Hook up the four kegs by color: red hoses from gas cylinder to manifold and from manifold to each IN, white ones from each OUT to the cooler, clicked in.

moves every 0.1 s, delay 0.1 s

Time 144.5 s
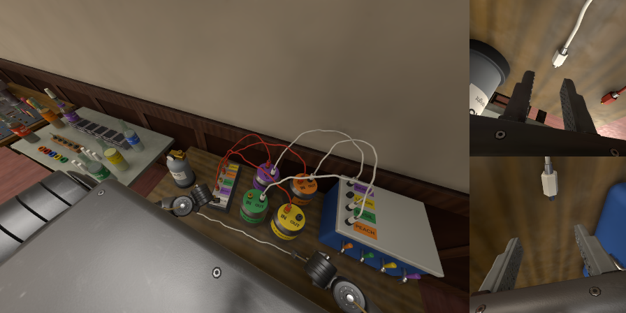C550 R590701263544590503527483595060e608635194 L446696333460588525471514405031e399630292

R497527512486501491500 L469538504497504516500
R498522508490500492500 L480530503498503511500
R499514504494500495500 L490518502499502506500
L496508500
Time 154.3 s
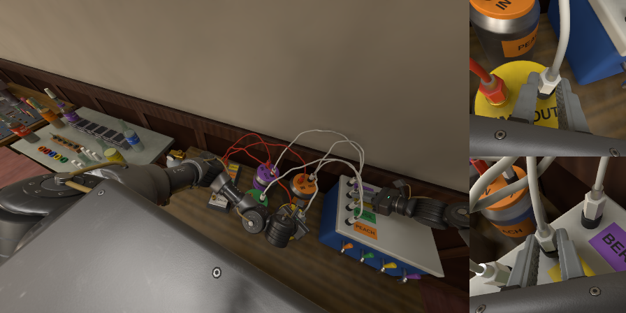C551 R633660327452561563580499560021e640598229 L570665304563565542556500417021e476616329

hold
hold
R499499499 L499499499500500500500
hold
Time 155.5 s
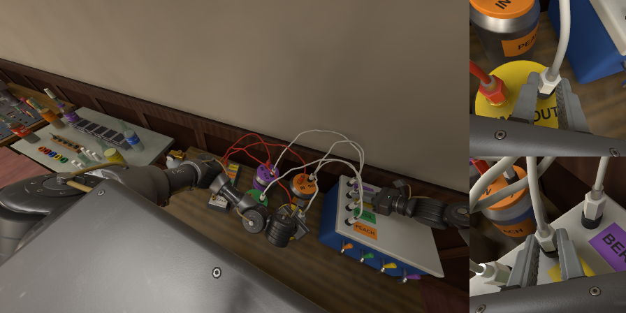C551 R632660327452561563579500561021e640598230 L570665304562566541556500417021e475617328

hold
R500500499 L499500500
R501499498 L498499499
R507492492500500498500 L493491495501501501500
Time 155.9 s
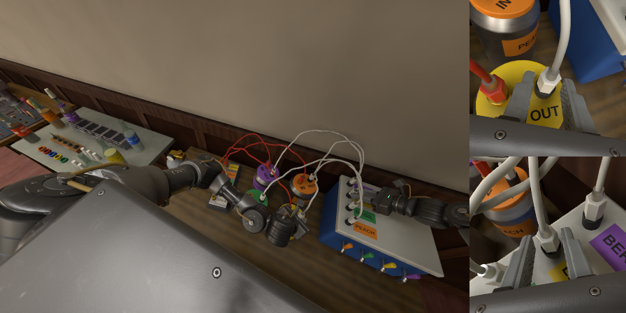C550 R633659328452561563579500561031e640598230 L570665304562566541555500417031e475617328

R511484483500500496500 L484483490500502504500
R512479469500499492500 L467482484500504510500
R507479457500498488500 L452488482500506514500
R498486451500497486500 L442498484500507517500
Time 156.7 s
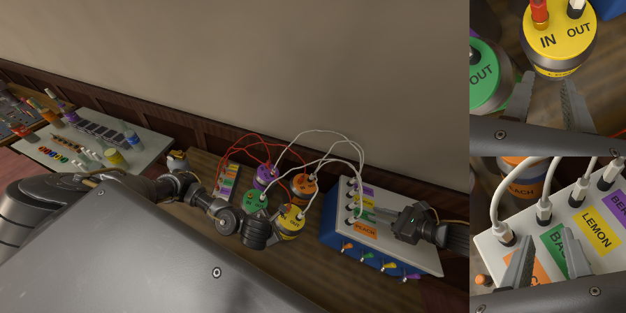C550 R632652300468572561574479564031e647592200 L538663296544583533540515410031e452629320

R468515453499497488500 L442525499500507517500e456506487
R466518454498497488500 L442524500500507517500e457503488
R465519456498497489500 L444524501500507516500e459501489
R465522459498498489500 L445522502499507516500e461498490
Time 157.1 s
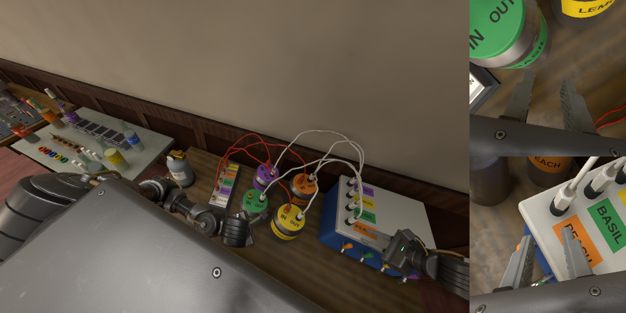C550 R619658282478578559567468567031e647588183 L515673296526592530526523406031e434632315

R465527459497498490500 L446522502499507515500
R466529461496498490500 L447520502499507515500
R465531462495498491500 L447519503499507515500
R464532463495498491500 L444517503499507515500
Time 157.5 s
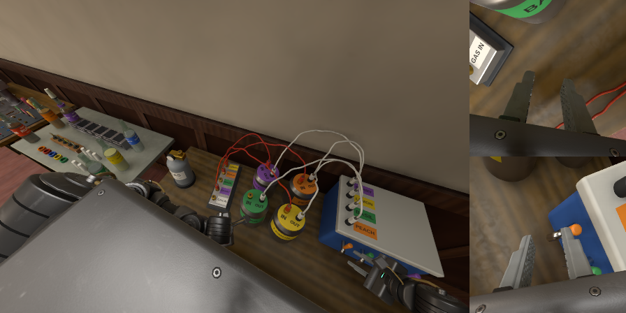C550 R605668266488583554560462571031e643590174 L493681297510596527511526404031e419631311

R463532465494498491500 L443516503499507515500
R463531466492498490500 L442515504499507515500
R462530468491498490500e472535489 L440514504499507515500
R463528470490498491500e467537490 L439513505498507516500
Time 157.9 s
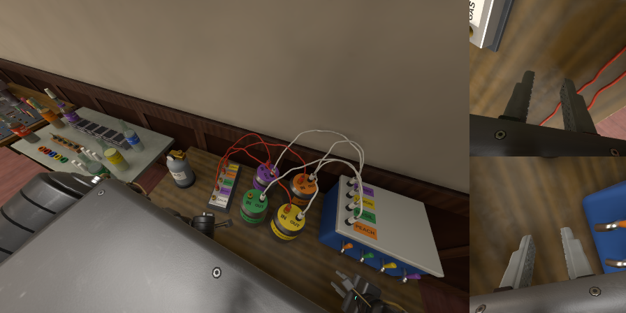C550 R591681252498589546553462576031e635601169 L471687298493597525497525403031e404626307

R465525474489498492500 L439513505498507516500
R469521479488499493500 L444512504498507515500
R474517483488499493500 L449511504498507513500e479484497
R478515488489499494500e473529512 L457510504498506511500e484487498
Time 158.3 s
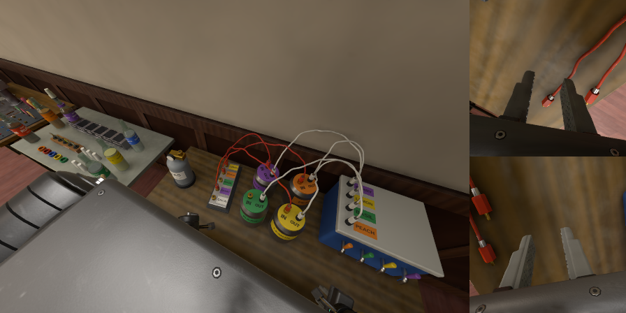C550 R578690242507594532547468582031e622615166 L448692300475594524482520404031e392619304

R482512492491499496500e493521533 L465508504499504509500e488490497
R486510495492499496500e513514557 L471507503499503508500
R491509494492499496500e518507562 L475506503499503508500
R492510494492500495500e512506552 L473507503499504508500
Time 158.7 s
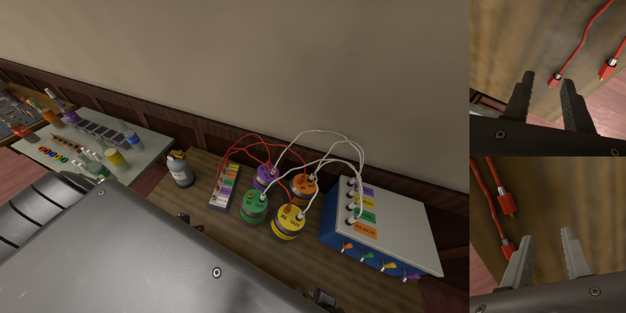C550 R570695238512597520544477587031e617624176 L434696301465591524474516405031e386615303

R486514492489500494500e492515540 L463512504499505511500
R480520490485499492500e473525530 L452519505498507514500
R477527491482499490500e459531524 L449526505498507515500
R481530493483500489500 L456529505498506514500
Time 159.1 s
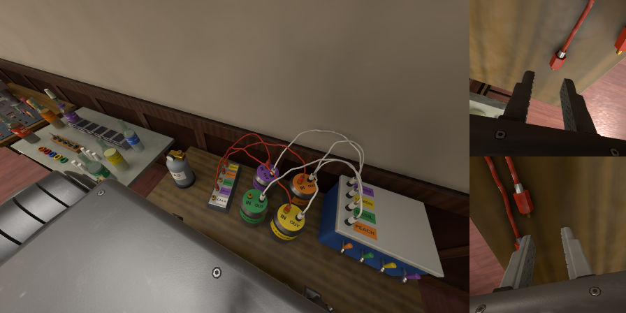C550 R564702235520598504542488590031e616629194 L418701303453584525465508407031e382613300

R488526496487501490500 L471526504499505511500
R494519498491500493500 L484519502499503507500
R498510500 L494509501
R499504500498500499500
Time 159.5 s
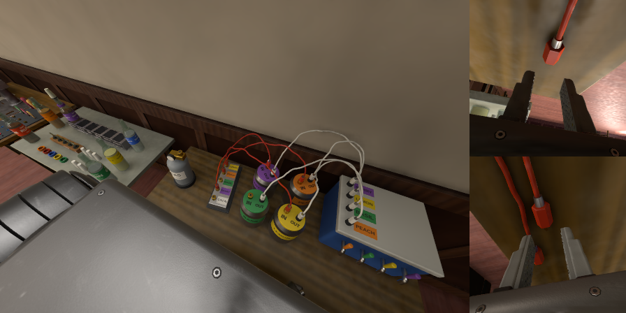C551 R560711234532594488541498591031e602638200 L407711304444578527459502409031e383617294

R500500499
hold
hold
hold
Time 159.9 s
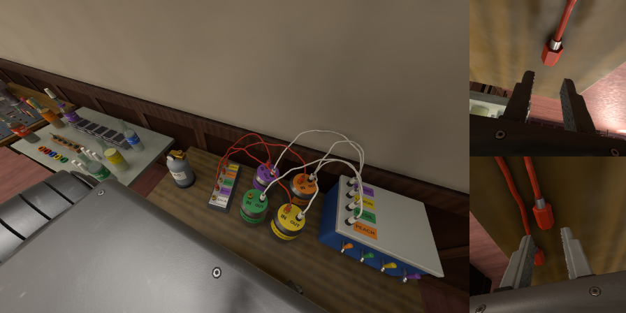C550 R560712234532594487541498591031e600639200 L407711304444578527459502409031e383617293

hold
L501500500
hold
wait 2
R500507500499501497500 L499507501500501502500
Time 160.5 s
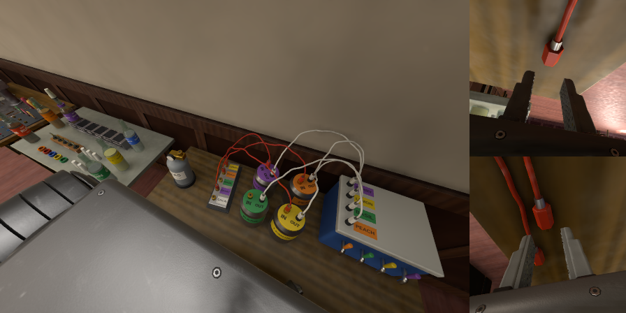C550 R560712234532594487541498591031e600639200 L407711304444578527459502409031e383617293

R500514500497501495500 L498514501500501503500
R499520500496501493500 L498520501500501504500
R499521499495501493500 L498520501
R499517499497501495500 L500517501500500502500
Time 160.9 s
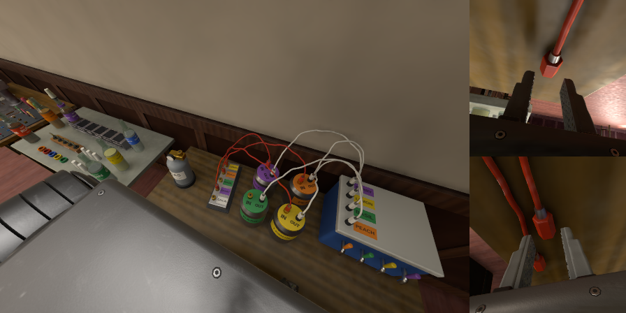C550 R560717234539591483542499591031e596641201 L407717305441576528458500409031e386621291

R500512500498501497500 L500512500500500502500
hold
hold
L500500500
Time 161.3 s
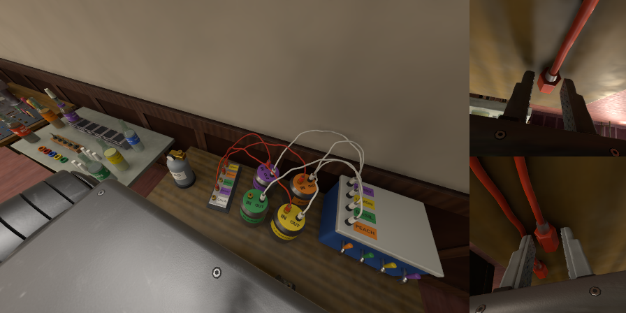C550 R560721234542588480543500590031e590643203 L407721305439575528458499409031e389624288

R500502500500500500469 L500500500500500500469
hold
R501501500501500500500
hold
hold
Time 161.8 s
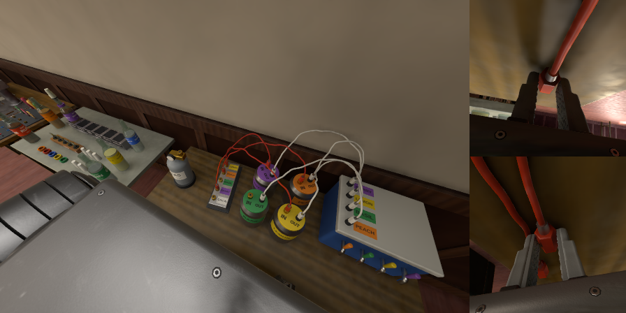C550 R559721233542588479543501590021e590643202 L407721305439575528458500409021e389624288

hold
hold
hold
R500494507504501502500 L502495501501500497500
R499485514507502505500 L505490502502499493500
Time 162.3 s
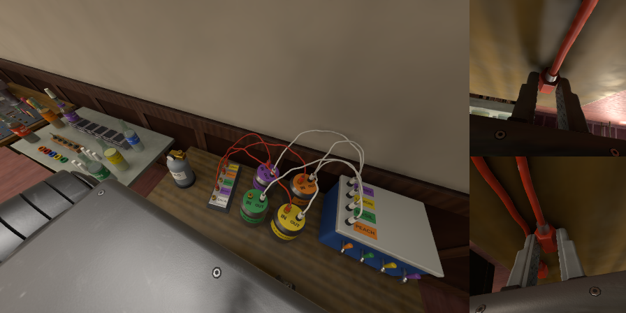C550 R559721233542589480543500590021e590643202 L407721305440575528458500409021e389624288

R497472523510504509500 L508483504504498488500
R494464528512505511500 L511479505505498484500
R491460531513506512500e521491506 L513475506505497483500
R489460532514506512500e517492508 L514475507505497482500
